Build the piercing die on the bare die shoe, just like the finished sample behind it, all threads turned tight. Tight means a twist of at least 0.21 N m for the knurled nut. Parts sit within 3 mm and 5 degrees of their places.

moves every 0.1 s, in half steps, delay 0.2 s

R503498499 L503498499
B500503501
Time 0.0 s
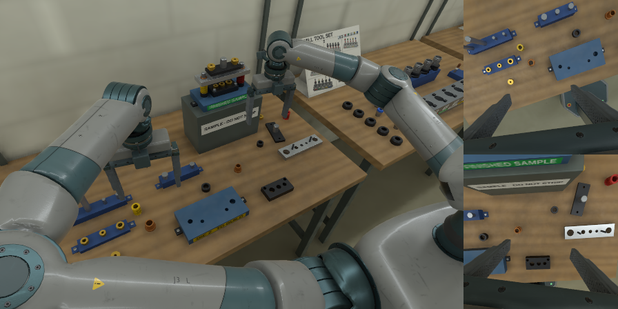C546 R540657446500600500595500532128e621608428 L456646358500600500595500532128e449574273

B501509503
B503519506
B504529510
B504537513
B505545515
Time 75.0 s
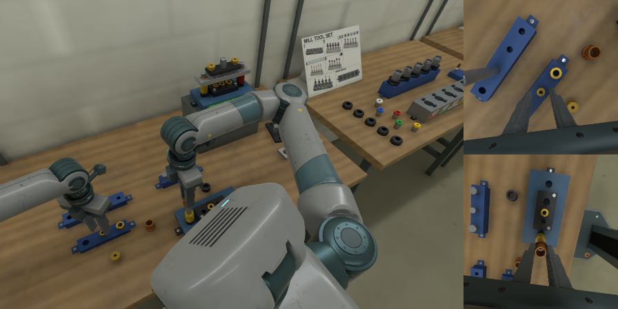C546 R477679371500600500552500414023e547620417 L408704360500600500597500476037e360619292

R503540499
R503544499 L503498499500502500500
R503544499
R503536499
R503526499
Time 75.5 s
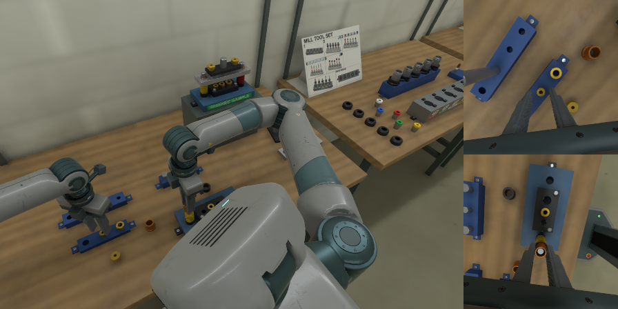C546 R476687371500600500552500414023e548626417 L408704360500600500597500476037e360619292

hold
R501504498
hold
hold
R501502498500500500510 L500514500500498500500
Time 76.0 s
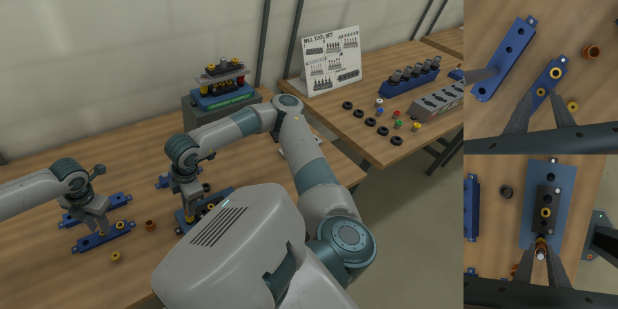C546 R477691371500600500552500414023e548628417 L408704360500600500597500476037e360619292

L501526498
L501530498
L503522499
hold
L503502499
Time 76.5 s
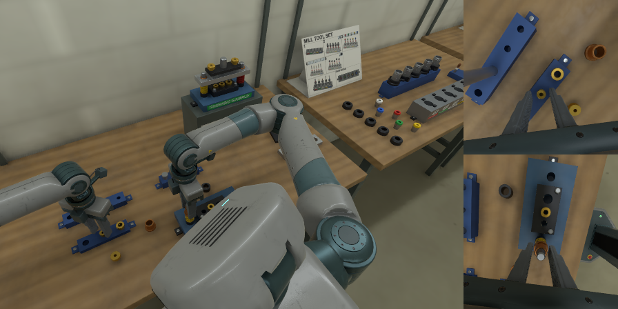C546 R476692371500600500552500414033e547629417 L408709360500600500597500476037e360622292

hold
L501498498500500500463
hold
hold
hold
hold
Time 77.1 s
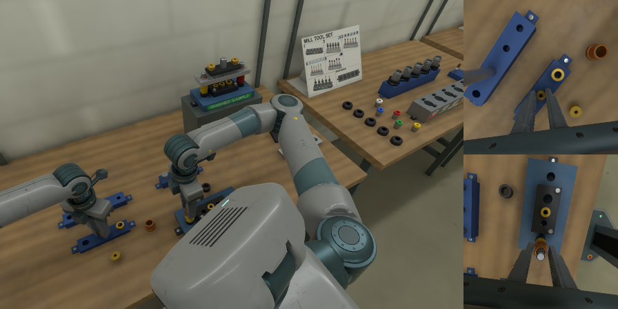C546 R476691371500600500552500414033e547629417 L408709360500600500597500476018e360622292

hold
R503488499 L503488499
R504474501 L503472499
R510450508 L506444502
R520430515 L514422509500502500500
R537420534 L530408523500506500500
R556424551e579454504 L548402540500512500500e533444552
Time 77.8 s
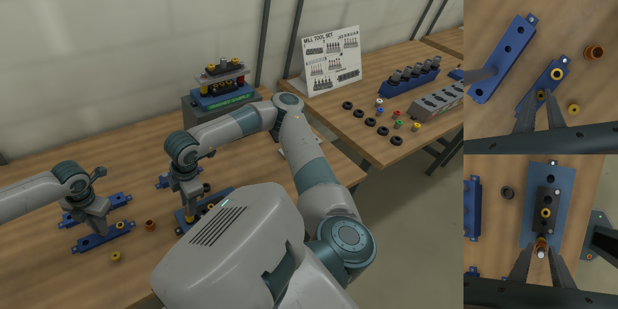C546 R477686372500600500552500414033e549624417 L408703360500600500597500476018e360619292

R573444570 L567406552499516502500
R585464580500500500540 L580412561499518502500
R591484586501500498540 L593430562500518500500
R591492586501500498540 L602446560500520500500
R590498584501500498540 L611468553500522500500e571480590
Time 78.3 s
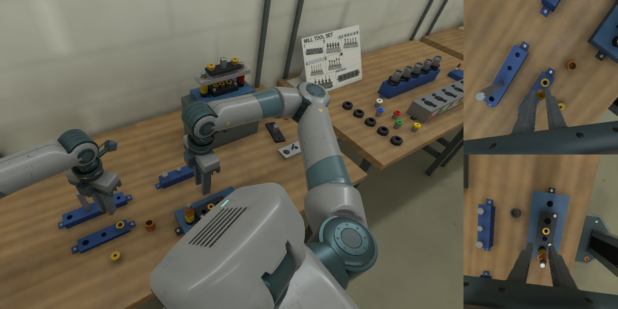C546 R491673385499600500552500414060e572619417 L421684370500600500594500467018e369607306

R590498584500500500540 L617484547500522500500e575488589
R591498586500502500514 L623494536501522498500e575494583
R591498586 L628498529503522499500e578500580
R589498586 L630498517503522499500e578502573
R586498582 L629498506503524499500e580500568
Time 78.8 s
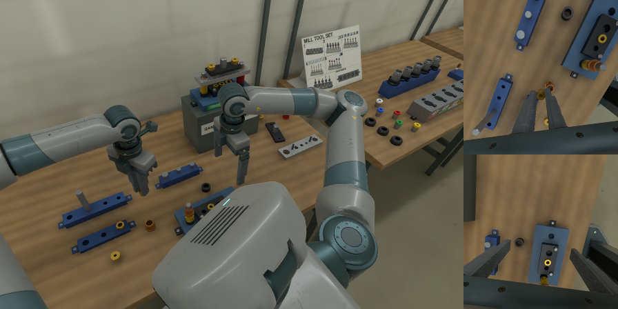C546 R511673404499600499552500414128e597622411 L446678381500600499588500452018e386604325

R580498576 L628500495501524498500e579500561
R568498566 L625506486501522498500e580502557
R550498547503500499500 L615524478500520500500
R532496530 L601546476500518500500
R514496513 L574566477501514498500
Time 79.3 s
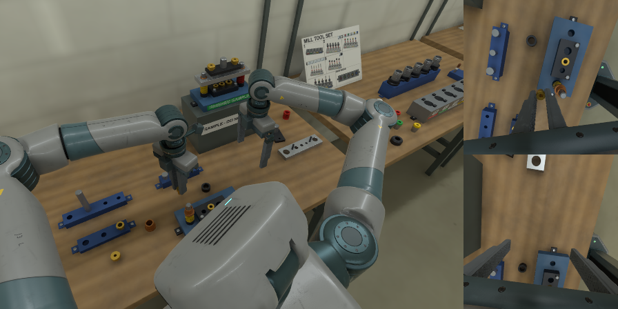C546 R529673422499600499551500414128e611623405 L474679381500600500578500437018e404603338

L548576483501510498500
L523562489
L511542493
L501520496
R501498496
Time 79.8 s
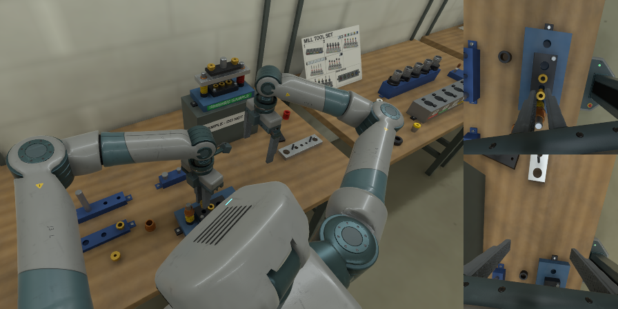C546 R532673425500600500551500414128e612623404 L488693378500600500572500431018e411612344

L499500497
hold
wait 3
R496496494 L498498495
hold
L497498497
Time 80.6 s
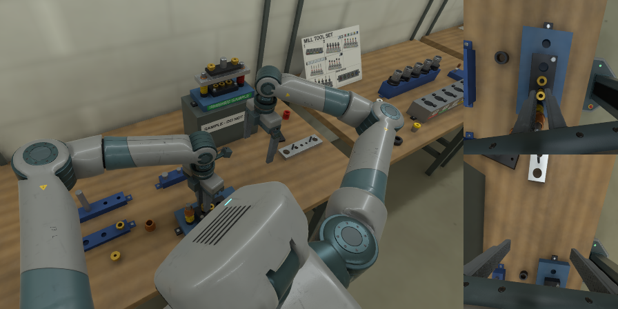C546 R532673425500600500551500414128e613623404 L488695378500600500572500431018e411613344

hold
hold
hold
L501506496
L501514496
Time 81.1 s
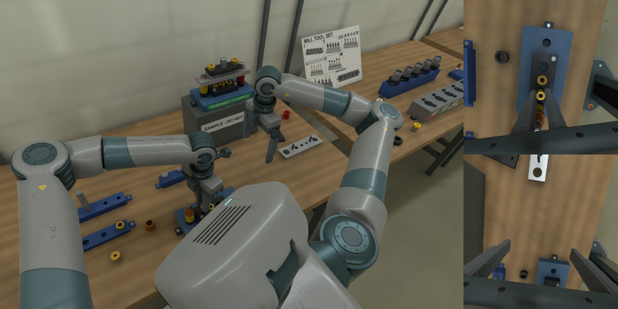C546 R532673424500600500551500414128e612623404 L487695378500600500572500431018e411613344

L501520496
L499520497
L499518497
L499516497
L499514497e505508504
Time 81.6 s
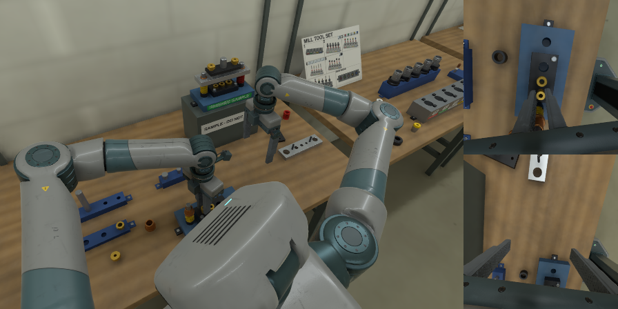C546 R532673424500600500551500414128e612623404 L488699378500600500572500431018e411615344

L501514498e505508504
Le502504501
Re497500501
hold
hold
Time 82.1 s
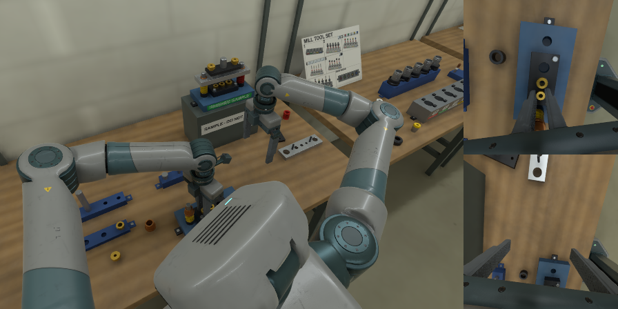C546 R532673424500600500551500414128e612623404 L488701378500600500572500431018e411616344

hold
R492490493 L499502497500500500510
R483478488 L499500497500500500508
R476460483 L499492497
R476448483 L499474496
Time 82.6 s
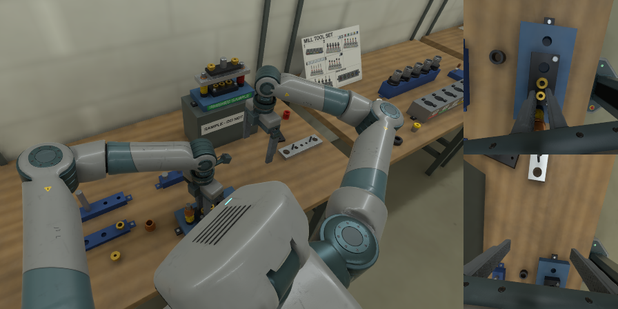C546 R531672424500600500551500414128e611622405 L488702378500600500572500431026e411616345

R481450487 L499448496
R491462490 L499426496
R498480495 L490408492
R501490498 L478400484
L457400471
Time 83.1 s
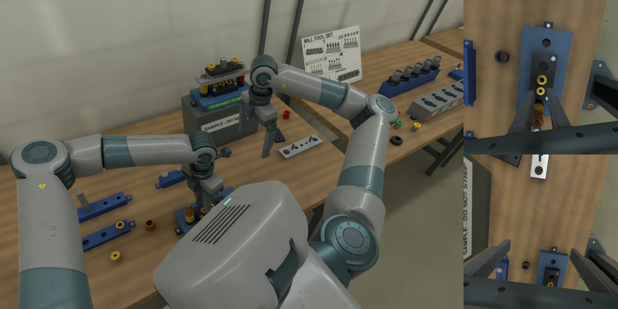C546 R527663422500600500551500414128e608619406 L487690377500600500572500431026e411609343

L438404458
L422410450e428446437
L415418445
L408432441498500499500
L403448437
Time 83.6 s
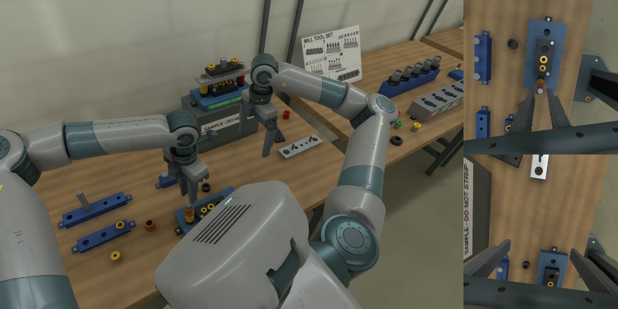C546 R527663422500600500551500414128e607619406 L474670369500600501572500431026e398597332

L396468433
L392484431
L391496429e415508403
L391498429
L393500429
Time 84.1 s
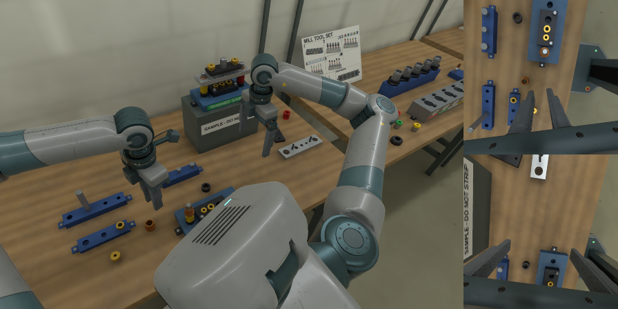C546 R527663422500600500551500414128e608619406 L451663356501600500572500431026e378595312

L395500430
L400500434
L410498442
L435498456
L457498471
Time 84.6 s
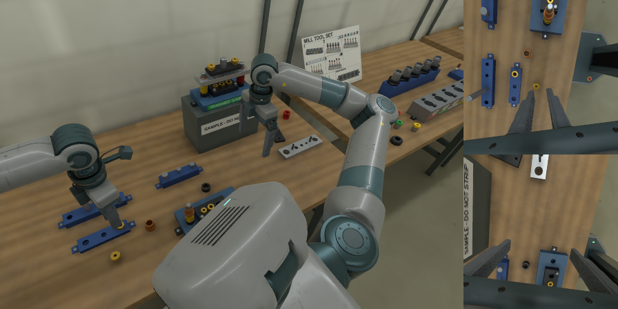C546 R527663422500600500551500414128e608619406 L429663342501600500572500431026e362600289

L478500484
hold
hold
hold
B500499500
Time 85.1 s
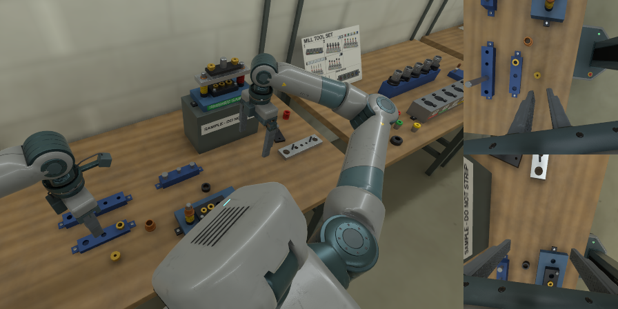C546 R527663422500600500551500414128e608619406 L423663339500600500572500431026e359601282

B500493504
B500481511
B500466518
R508502503500500500500 L509496503 B501454524
B501445529
B501440532
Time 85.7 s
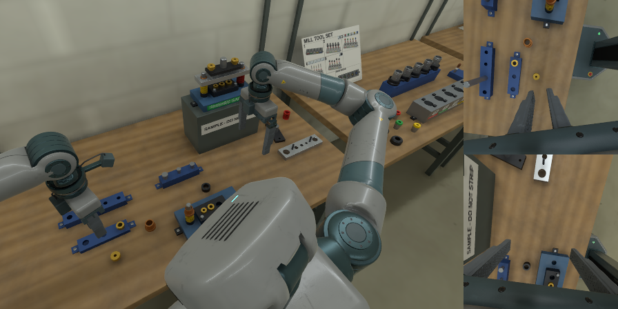C546 R529662427500600500555500416128e612619418 L428663339501600500575499434026e370601282

R501498498 B502439533
B502441532
B501447529
B501456524
B501467517
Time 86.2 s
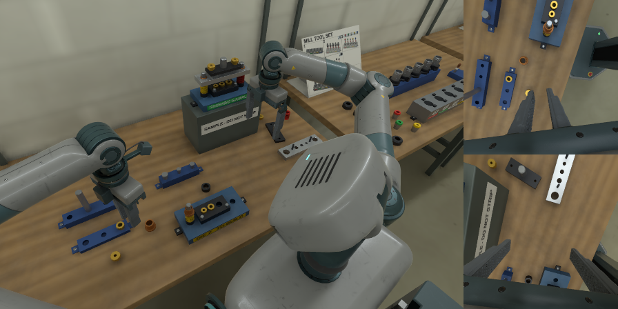C546 R537663446500600500564500423128e619619445 L447663347500600500582500443026e395601282

B500480510
hold
hold
hold
hold
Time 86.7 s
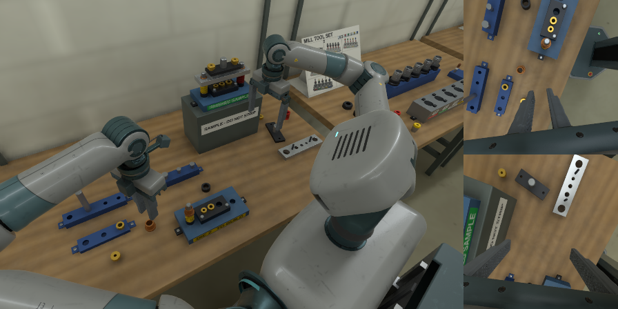C546 R539663453500600500568500426128e620619454 L453663351500600500585500447026e402601282

hold
hold
L501498498
hold
hold
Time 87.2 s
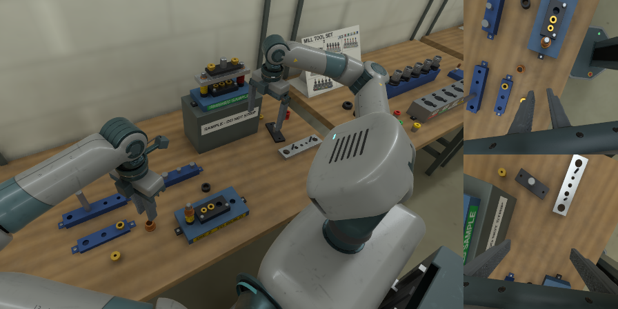C546 R539663453500600500567500426128e620619454 L453663350500600500585500447026e402601283

hold
hold
R509498505 L490502503
R520498515 L476506509
R538498536 L449514520
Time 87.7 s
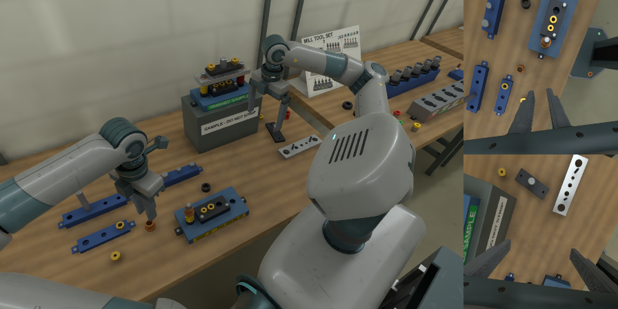C546 R539663453500600500568500426128e621619454 L453663350500600500585500447026e402601282

R555498557 L425520533500500500511
R569498576 L405524543
R578500588500500500460 L392526550
R578506594500500500460 L385528551e496526507
R574516597500500500460 L383530553e497522514
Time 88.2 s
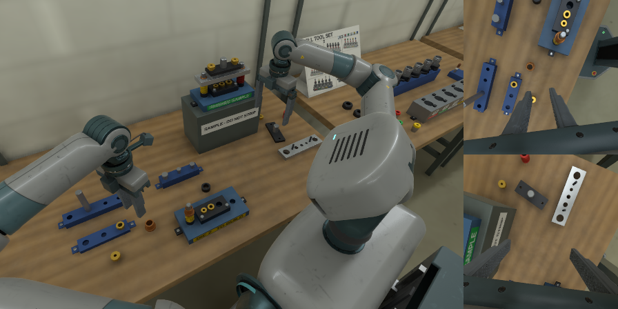C546 R549663464500600500568500426125e631621451 L439667357501600499585499447037e401607282

R566534597503500499462 L381530552e499520521
R560552597503500499500 L381528552
R551568592 L383528553
R547576590 L383528553
R542580588 L390528549
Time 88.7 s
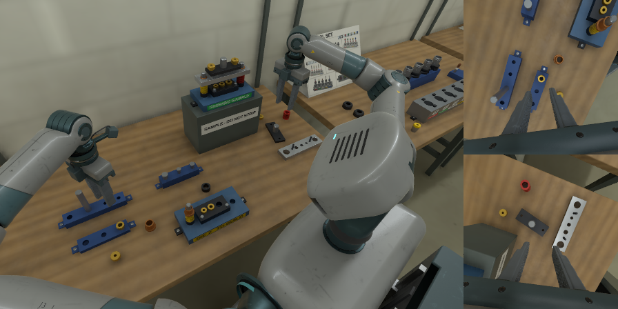C546 R564670485500600499568499426050e638624448 L413673369501600499585498447037e401612287

R539580590 L400526544
R535580590e475516511 L425520533e508512543
R530578591 L450512523e507506528
R526578589 L475504511e505500516
R521576581 L489500502
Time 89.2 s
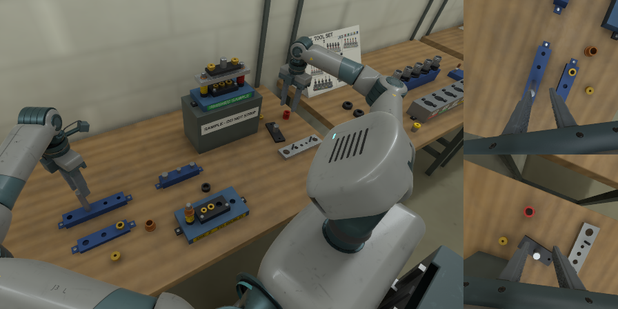C546 R574688506500600499568499426050e636628449 L392679380502600499585498447037e402616296

R514562564 L496500499501500503500
R508542543
R503520522
hold
hold
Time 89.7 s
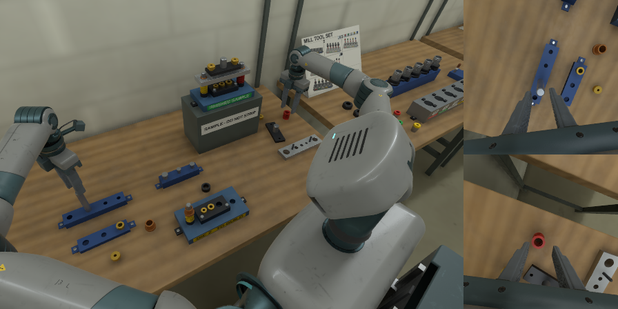C546 R578702521500600499568499426050e628632452 L390680381500600500585500447037e402616296

hold
hold
L501514498
L501532498
L501548498
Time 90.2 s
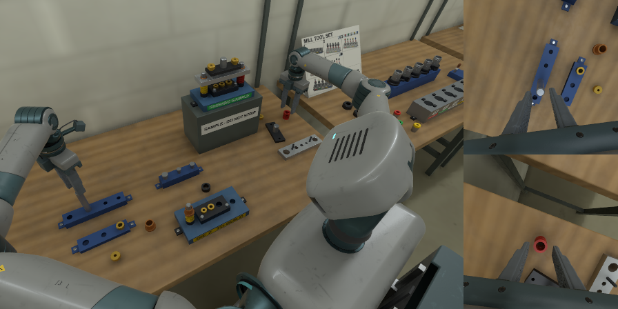C546 R578702522500600500568500426050e628633452 L390680381500600500585500447037e402616296

L499550497
L499544497
L499532496
L501518496
hold
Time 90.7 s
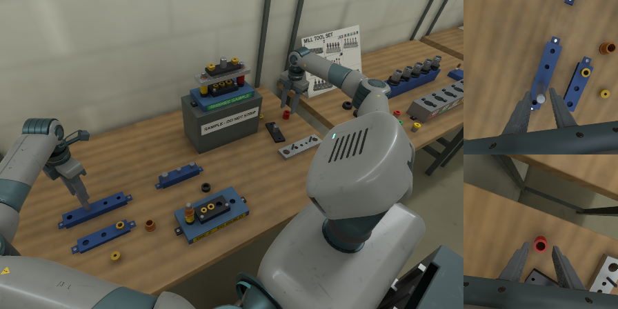C546 R578702522500600500568500426050e628633452 L390690381500600500585500447037e402621296

hold
R501498498 L501498498502500501463
hold
hold
hold
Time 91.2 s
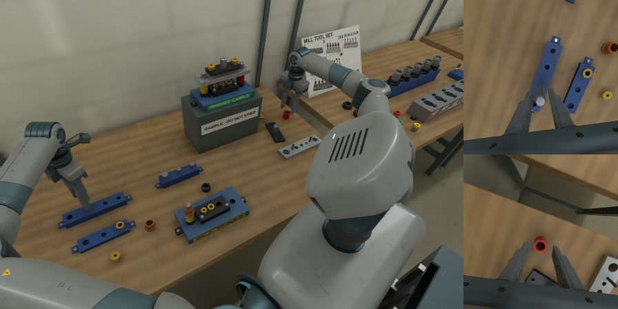C546 R578702522500600500568500426050e628633452 L390691381500600500585500447019e402622296

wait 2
L499486497
L499472497
L501444496
L509426499e505462510
L528424499e506458508
L552436503
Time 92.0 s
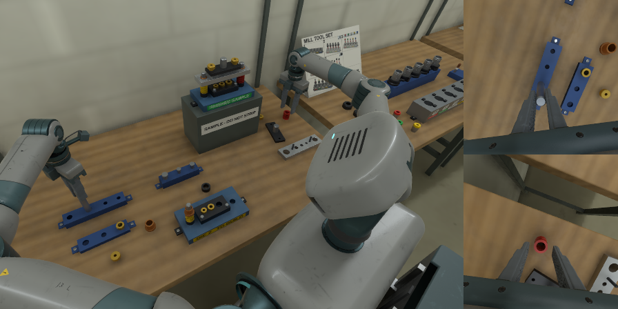C546 R578702522500600500568500426050e628633452 L390686381500600500585500447019e402618296

L581460505
L605478509
L621490510
L630494511e509494530
L631496511e512488538
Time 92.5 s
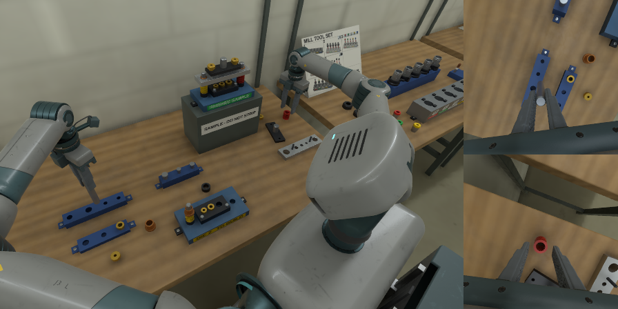C546 R578702522500600500568500426050e628633452 L405676382499600501585501447019e403613297

L632498509
L632498509
L631498511
L631496511
L631496511e528492567
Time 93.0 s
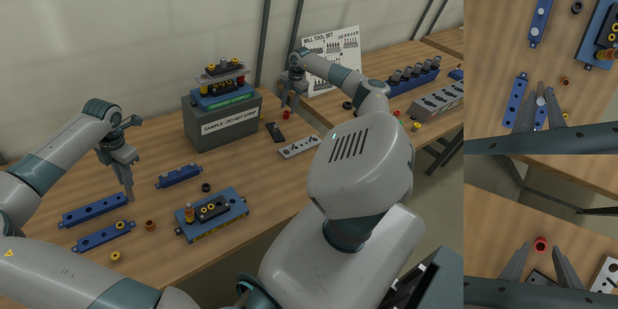C546 R578702522500600500568500426050e628633452 L434676385499600500585501447019e406611305

L632496509e533488570
L632496509e539488577
L632498509e543488578
L631496511e550488583
L631496511e556488585
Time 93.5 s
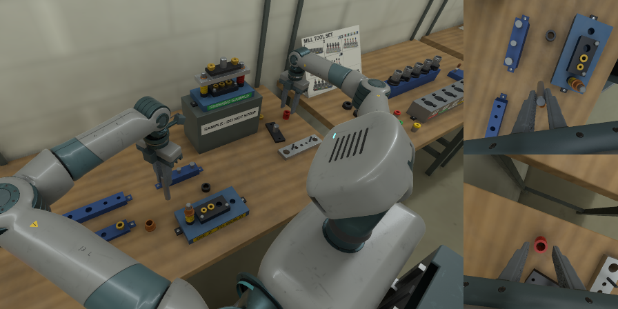C546 R578702522500600500568500426050e628633452 L463676388499600500585501447019e414608321

L631496511e560490584
L631498511e569490587
L630498511e573492584
L622496508e573492578
L607500507e568496568
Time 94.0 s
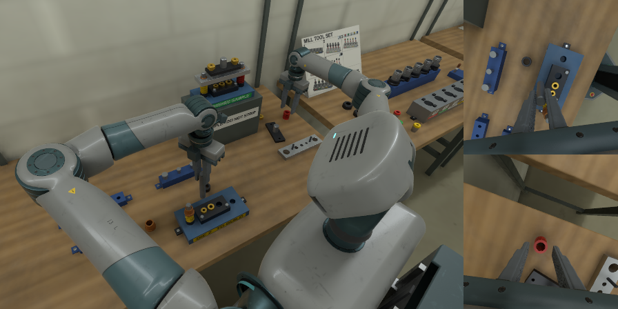C546 R578703522500600500568500426050e628633452 L492676391499600500585501447019e428605339

L579514504e554506552
L552528501e533516534
L526532498
L510528497
hold
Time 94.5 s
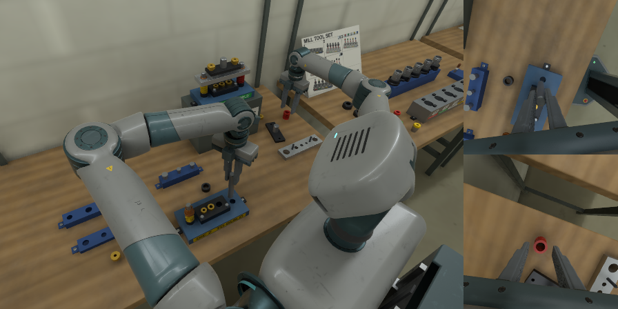C546 R578703522500600500568500426050e628633452 L511679392499600500585501447019e438606350

L501506496
hold
hold
L499496497
L499498497
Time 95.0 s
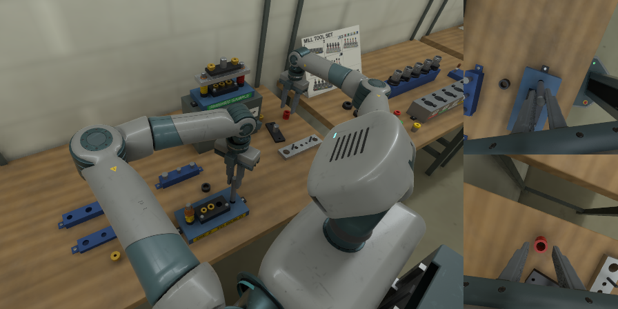C546 R578702522500600500568500426050e628632452 L512683392500600500585500447019e438607350

L499504497498500499500
L499512497
L499518497
L499520497
L499522496
L499524496
